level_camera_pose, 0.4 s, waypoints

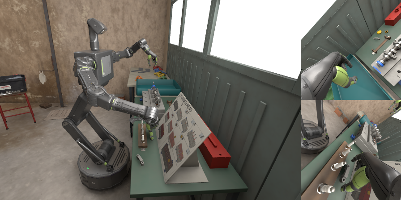R 25 552 759, 16 99 6, -9 -4 99, 60, tips 15 -5 124, 15 98 125, 6 44 74, -10 40 66, -21 39 59. L 29 267 1440, 0 100 0, -99 0 16, 19, tips 16 -23 124, 15 -70 125, 7 -44 74, -10 -40 66, -21 -39 59. Base. Camera 1403, 1 40 92, 100 -3 0
R506638440516599506491496599060t500500500i500500500m500500500r500500500l500500500 L507567610500600500401500516019t500500500i500500500m500500500r500500500l500500500 B500500500

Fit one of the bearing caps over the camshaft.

R505639439516598505492496600053t500505500i500495500 L507567610500600500401500515019m500500499
